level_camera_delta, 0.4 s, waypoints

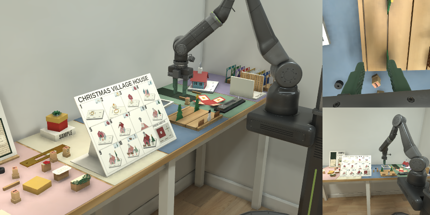R 99 592 1839, 0 100 0, 83 0 -56, 38. Base. Camera 1580, 1 34 94, 100 -2 0

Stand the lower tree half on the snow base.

R488516458499506501500 B500500500
